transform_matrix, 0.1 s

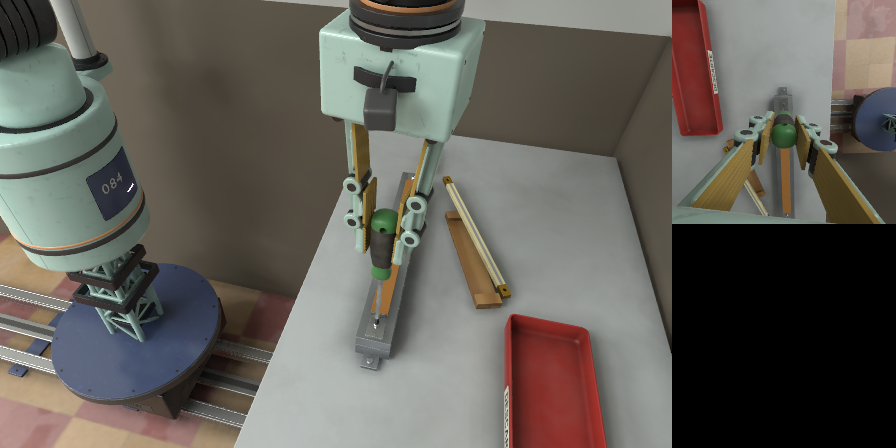R 765 -256 222, 0 0 -100, -99 17 0, 32. Camera 815 -641 600, -20 70 -68, 96 27 -1
matrix: -0.169 -0.986 -0.001 0.765 -0.986 0.169 -0.002 -0.256 0.002 0.001 -1.000 0.222; gripper: 0.032

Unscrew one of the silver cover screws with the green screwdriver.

matrix: 0.179 -0.984 -0.001 0.764 -0.984 -0.179 -0.002 -0.257 0.002 0.001 -1.000 0.221; gripper: 0.000
